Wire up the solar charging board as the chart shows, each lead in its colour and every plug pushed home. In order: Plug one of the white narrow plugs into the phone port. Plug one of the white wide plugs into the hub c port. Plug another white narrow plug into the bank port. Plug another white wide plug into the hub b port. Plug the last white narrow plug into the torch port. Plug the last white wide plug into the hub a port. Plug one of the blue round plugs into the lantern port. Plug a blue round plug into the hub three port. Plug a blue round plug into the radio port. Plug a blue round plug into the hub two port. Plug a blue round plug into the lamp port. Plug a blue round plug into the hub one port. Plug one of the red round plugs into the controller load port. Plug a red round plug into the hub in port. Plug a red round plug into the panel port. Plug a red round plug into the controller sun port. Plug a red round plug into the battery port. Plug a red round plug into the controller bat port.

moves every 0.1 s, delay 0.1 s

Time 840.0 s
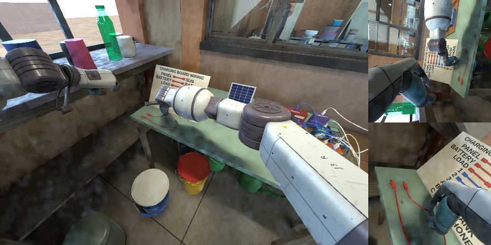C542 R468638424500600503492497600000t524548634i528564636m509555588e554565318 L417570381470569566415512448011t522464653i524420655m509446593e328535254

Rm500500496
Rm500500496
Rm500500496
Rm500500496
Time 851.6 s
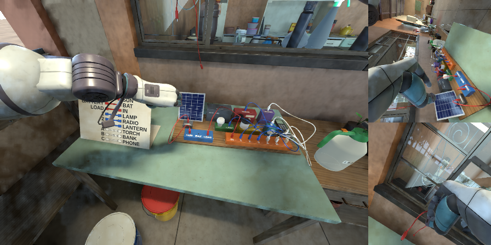C542 R499476423505595529514470594000t524548634i528564636m509556580e563483305 L486570354516569571401512509010t521464653i523421655m509446593e344524284

R526499490
R528501490
R528503490e531502493 L502500502
R531507489 L512501507500499500500
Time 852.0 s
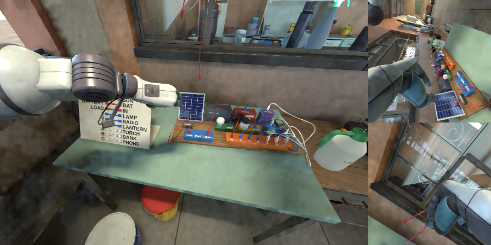C542 R509476419505595530514470594000t524548634i528564636m509556580e574485304 L486570354516568571401512510011t521464653i523420655m509446593e343524284

R535509487 L525501513
R537515487 L539502519500498500500
R537517489 L546502525500498500500
R533518490e535511489 L550503526500498500500e546495547
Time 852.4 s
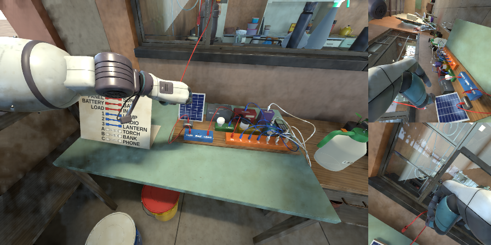C542 R523480413505595530514469594000t524548634i528564636m509556580e589488301 L497570359514569571401513508011t521464653i523420655m509446593e351523294

R530516489e533510488 L550502527500497500500
R526513489e528508489 L550501526501497500500
R522512490 L550501527501497500500
R516514494 L549504530
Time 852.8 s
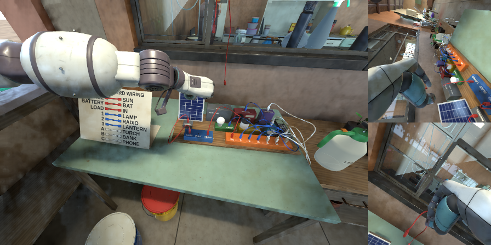C542 R535487409505595530514470594000t524548634i528564636m509556580e603493296 L517571370511569572401512504011t521464653i523420655m509446593e371521312

R509517497 L546507533501498500500
R505517499 L538512536501498500500e542507524
R502514499 L528514536501498499500e535507518
R501507499 L516517535e523511512
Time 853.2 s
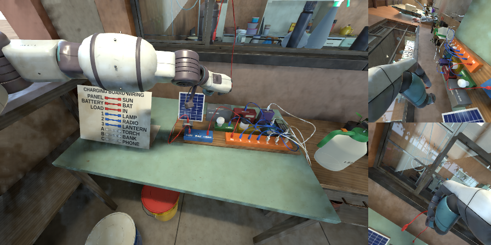C542 R538493407505595530514470594000t524548634i528564636m509556580e609497294 L535575383509569572401512501011t521464653i523420655m509446593e391523324

R500502499 L507518531
R499500499499500500500 L502517527
L501514522500500500500
L501508513
